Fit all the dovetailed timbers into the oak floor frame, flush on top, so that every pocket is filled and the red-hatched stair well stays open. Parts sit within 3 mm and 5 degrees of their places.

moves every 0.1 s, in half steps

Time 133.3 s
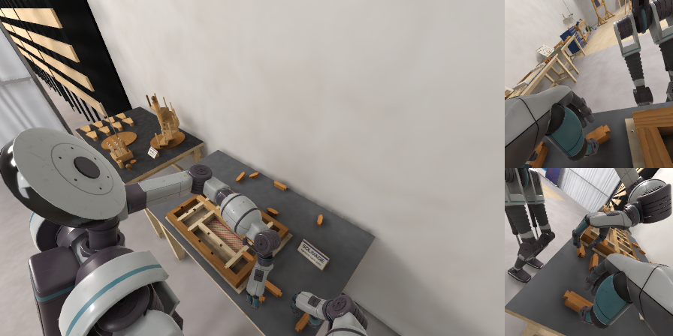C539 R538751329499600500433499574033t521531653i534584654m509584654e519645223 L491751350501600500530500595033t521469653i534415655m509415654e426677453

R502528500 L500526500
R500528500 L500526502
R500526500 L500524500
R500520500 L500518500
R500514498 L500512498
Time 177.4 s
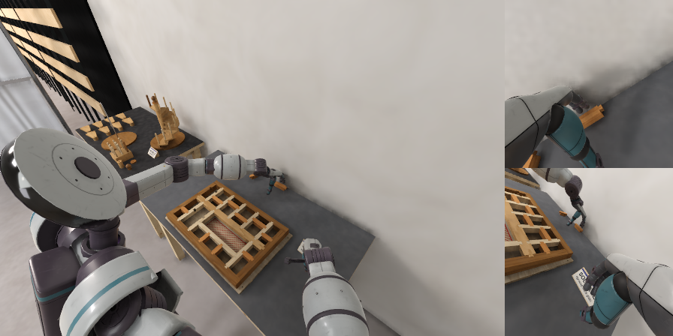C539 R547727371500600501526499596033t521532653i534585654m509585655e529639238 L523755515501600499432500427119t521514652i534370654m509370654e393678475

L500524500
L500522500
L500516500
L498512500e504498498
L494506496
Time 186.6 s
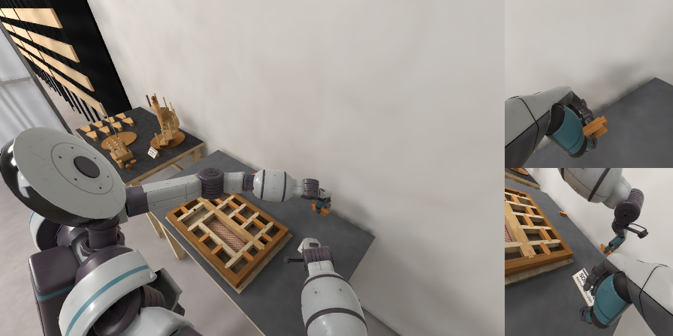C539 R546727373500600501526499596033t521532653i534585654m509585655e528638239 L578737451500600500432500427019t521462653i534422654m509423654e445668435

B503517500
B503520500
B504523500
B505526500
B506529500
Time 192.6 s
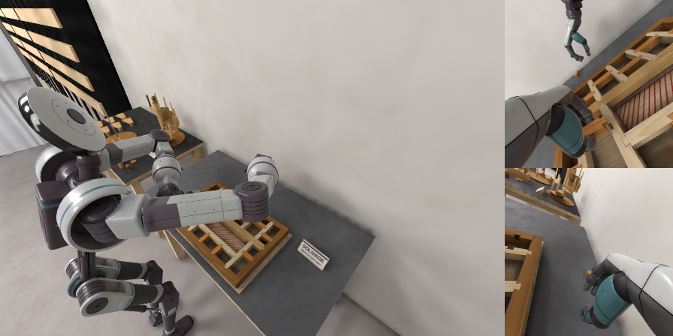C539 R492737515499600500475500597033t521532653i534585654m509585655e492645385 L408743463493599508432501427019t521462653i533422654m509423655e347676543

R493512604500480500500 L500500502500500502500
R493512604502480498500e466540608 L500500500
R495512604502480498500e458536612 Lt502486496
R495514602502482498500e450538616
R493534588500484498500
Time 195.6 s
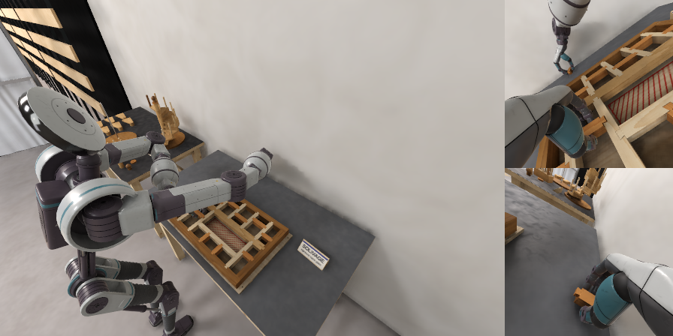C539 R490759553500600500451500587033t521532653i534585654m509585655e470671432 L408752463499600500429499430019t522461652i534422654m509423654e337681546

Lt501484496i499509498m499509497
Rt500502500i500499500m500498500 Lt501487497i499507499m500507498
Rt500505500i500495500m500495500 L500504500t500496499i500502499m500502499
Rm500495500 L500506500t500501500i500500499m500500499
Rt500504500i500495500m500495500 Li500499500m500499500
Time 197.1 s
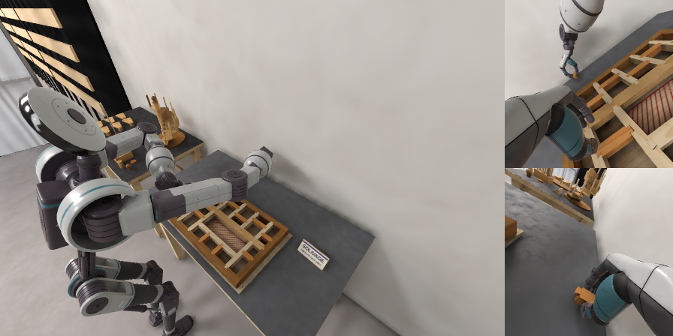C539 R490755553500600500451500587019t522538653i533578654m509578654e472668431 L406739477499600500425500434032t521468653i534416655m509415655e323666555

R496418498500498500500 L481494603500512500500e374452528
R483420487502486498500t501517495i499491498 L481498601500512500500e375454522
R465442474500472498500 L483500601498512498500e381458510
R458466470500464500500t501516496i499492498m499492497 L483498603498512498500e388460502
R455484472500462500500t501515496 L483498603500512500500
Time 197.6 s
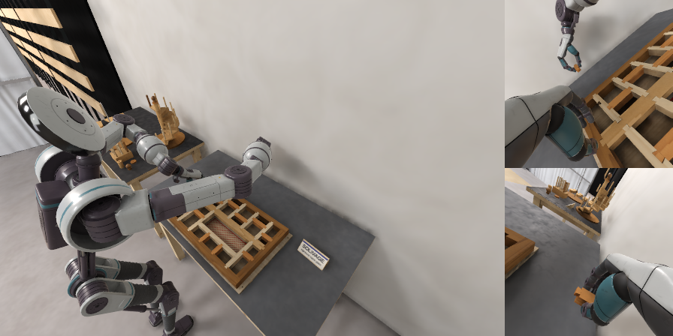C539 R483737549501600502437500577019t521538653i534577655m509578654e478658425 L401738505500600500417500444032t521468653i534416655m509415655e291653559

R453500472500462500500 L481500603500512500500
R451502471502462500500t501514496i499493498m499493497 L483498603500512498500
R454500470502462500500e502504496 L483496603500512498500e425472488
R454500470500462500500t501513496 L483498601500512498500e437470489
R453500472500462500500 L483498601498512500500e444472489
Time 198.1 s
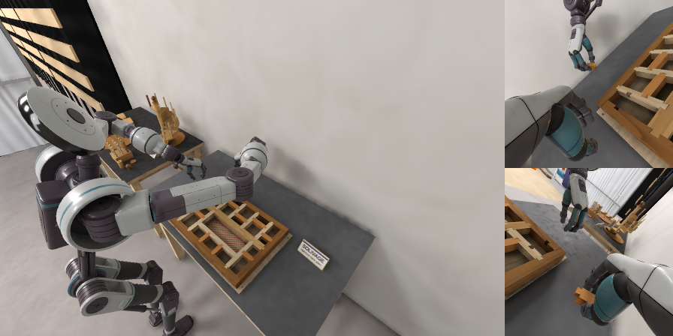C539 R471737541502600504414500551019t521538653i534577655m509578654e479659422 L397738532500600501411501454032t521468653i534416655m509415655e269646557

R453504472500462500500 L481500601498510500500e453482488
R453500472502462500500 L483496603500510498500e461482488
R452500469502462502500 L483498601500512498500e472478493
R454502470500462502500t501515496 L483498597500512500500
R453502472500460500500 L483498591500510500500
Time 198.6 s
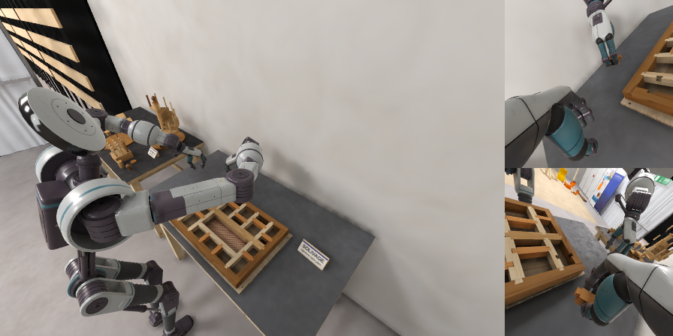C539 R458738533501600507402500518019t521538653i534577655m509577654e479661421 L392738560501600500407500465033t521468653i534416655m509415655e260641554

R453498474502460500500e493494510 L488496571500508500500
R452502469500462502500 L492500544
R454500470500462502500 L497500520502502500500
R454502470500462502500
R455500472502462500500e495498512
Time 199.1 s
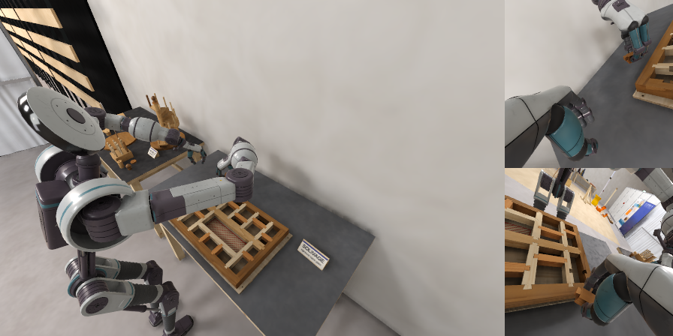C539 R445737525498600509402500481019t521538653i534577655m509577654e478661423 L390737571501600500405501469033t521468653i534416655m509415655e259639554

R453500472502462500500e495494510
R453500472502462502500e495498510
R453500472500464502500e493500512
R453502472500464502500e493500514
R453502472502462502500
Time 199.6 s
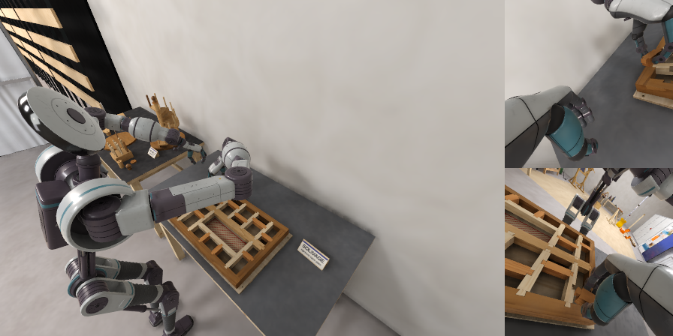C539 R432737517494599510414500448019t521538653i534577655m509577654e477660425 L390737571501600500405501468033t521468653i534416655m509415655e259639554

R457512474500464502500
R461516478500468502500
R473524483500478502500
R486528491500488500500e494508508
R494518496
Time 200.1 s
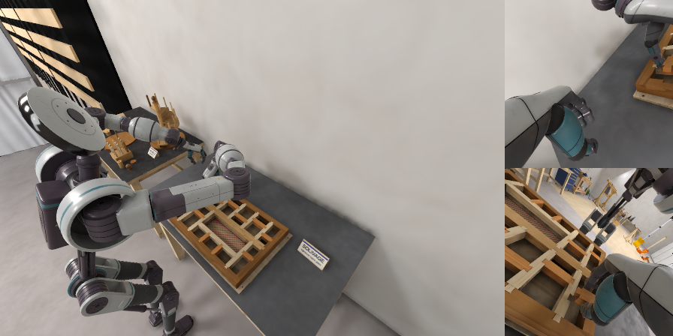C539 R423743512490599509430500429019t521538653i534577655m509577654e475663428 L390737571501600500405501468033t521468653i534416655m509415655e259639554

hold
R500500500
hold
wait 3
R502504502498498500500
R502508504496498500500
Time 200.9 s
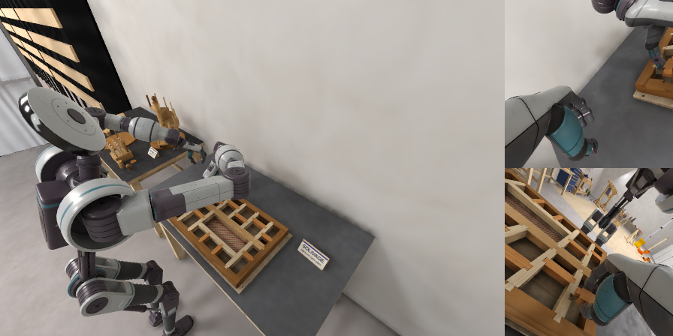C539 R423744512490599509430499428019t521538653i534577655m509577654e474663428 L390737571501600500405501468033t521468653i534416655m509415655e259639554

R502512504
R502512502
R502508496
R504502494498500498500
R500504500491500489500
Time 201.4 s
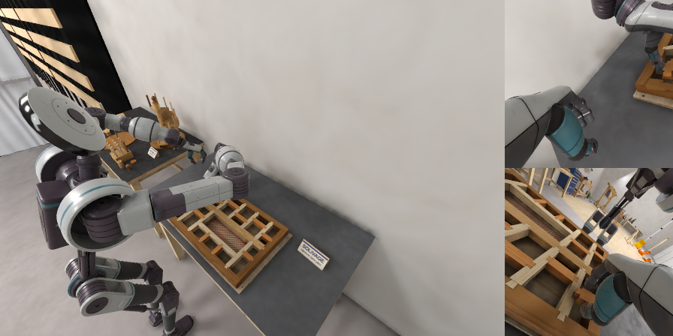C539 R424746512491599507431498428019t521538653i534577655m509577654e474664429 L390737571501600500405501468033t521468653i534416655m509415655e259639554

R494510508481500481500
R494514508485500483500
R496514506i499492497
R498514500e496500504
R498516498e496502504
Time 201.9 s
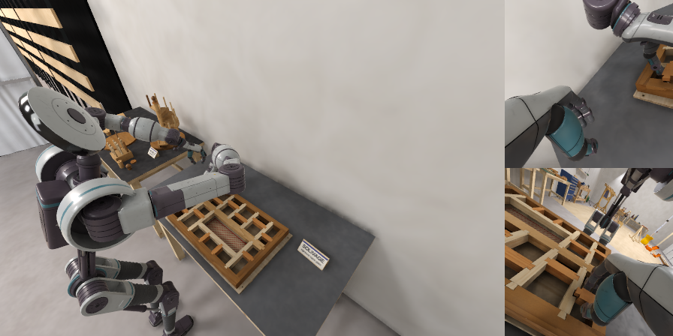C539 R423749513501600497430499428019t521538653i534577654m509577654e469664436 L390737571501600500405501468033t521468653i534416655m509415655e259639554

R498516500
R498516502t501516496i498492498
R500508502
Ri499491497
hold
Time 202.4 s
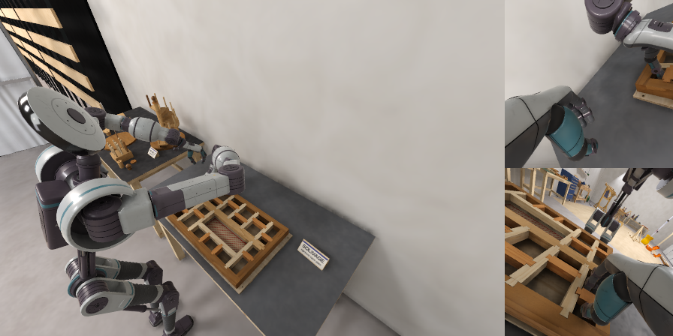C539 R423752513501600498430499428019t521538653i533578655m509578654e468665437 L390737571501600500405501468033t521468653i534416655m509415655e259639554

hold
R500504500t501511497i499494498m500495498 L492490508
R500510500t500504499i499498499m500498499 L481478517
R498506500t500499500i500501500m500501500 L464462532
L452448542
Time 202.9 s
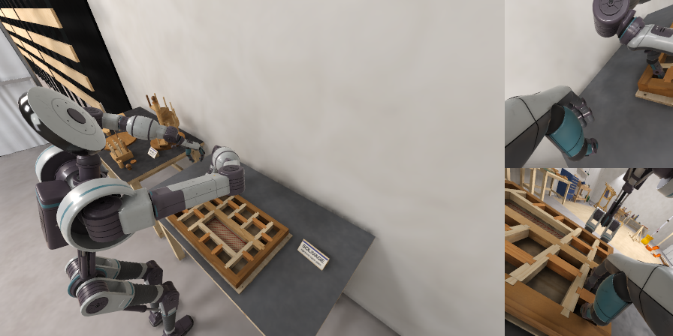C539 R423753513500600498430499428021t521537653i534578654m509578654e468666437 L386733574501600500405501469033t521468653i534416655m509415655e255638552

R498496500i500501500m500501500 L447440549
R500494500t500499500i500501500m500501500 L449442547498502500500
R500482500t500497500i500503500m500503500 L462456536
R502468498t500495500i500505500m500505500 L477472521
R515448489500502500500e521468483 L489486509
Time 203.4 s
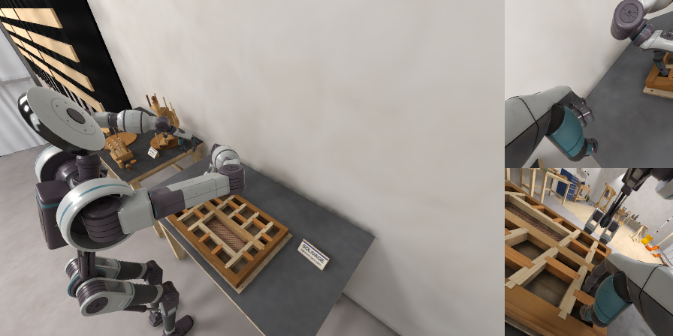C539 R423749513501600498430499428028t521533653i534582654m509582654e469664436 L375720585501600500405501470033t521468653i534416655m509415655e243636547

R529436473500506500500e534458466 L498496504e500492500
R551450453500512500500e545468438
R569474436500518502500e552482417
R578484428500520502500e553486407
R578480428500518502500e547484404
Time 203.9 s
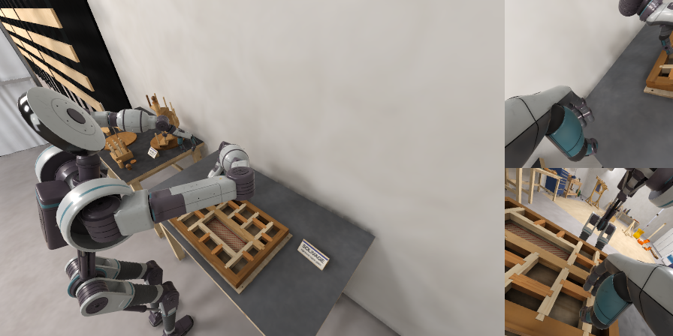C539 R437738499500600499422499437033t521531653i534584654m509584654e481657418 L374720585501600500405501469033t521468653i534416655m509415655e243635547

R578474430500518500500e541482404
R576476428498520500500e535482406
R574476428498518500500e531484405
R576474430500518500500e525482407
R578476428500518500500e521482407
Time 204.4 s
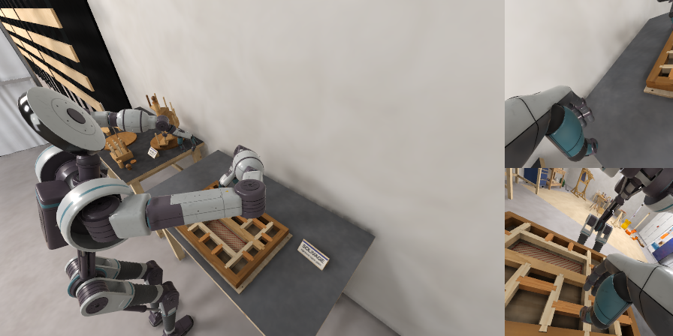C539 R458731479500600499412500452033t521531653i534584654m509584654e491652391 L374720585501600500405501469033t521468653i534416655m509415655e243635547

R578474430500518500500e517482411
R576478428498518500500e513486413
R576474430498520500500e507484412
R576474430500520500500e502484414
R576476430500518500500e500484422
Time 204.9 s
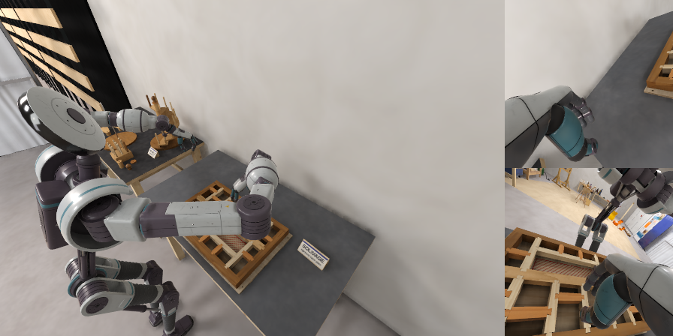C539 R477725462500600499406500467033t521531653i534584654m509584654e494647367 L374719585501600500405501469033t521468653i534416655m509415655e243635547

R572480432498516500500e498488428
R567478439500516500500e497488440
R550482455500512500500
R530490471498508500500
R513496489
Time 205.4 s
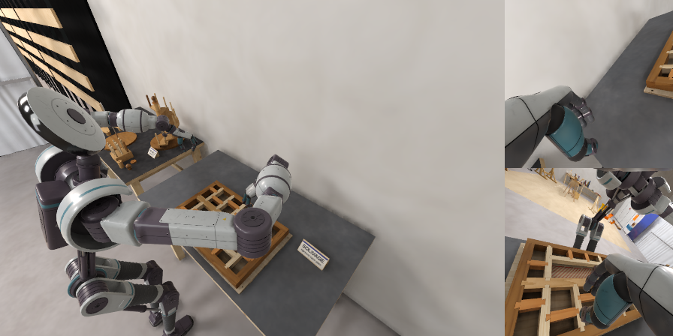C539 R494719445499600500402499481033t521531653i534584654m509584654e493645352 L374719585501600500405501469033t521468653i534416655m509415655e243635547

R504500498
hold
hold
hold
hold
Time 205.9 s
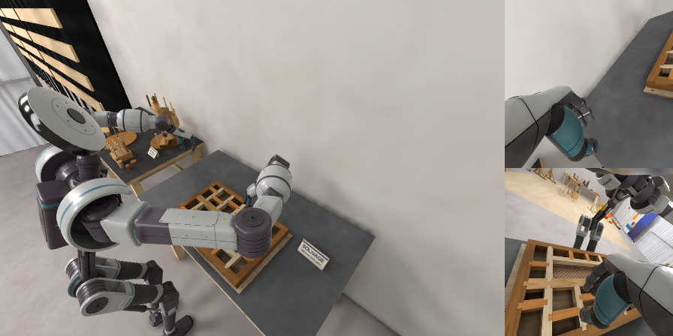C539 R495719445500600499402499481033t521531653i534584654m509584654e493645352 L374719585501600500405501469033t521468653i534416655m509415655e243635547

hold
hold
hold
hold
hold
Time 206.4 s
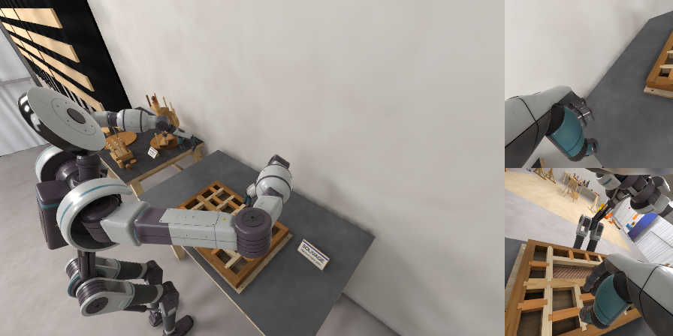C539 R495719445500600499402499481033t521531653i534584654m509584654e493645352 L374719585501600500405501469033t521468653i534416655m509415655e243635547

done
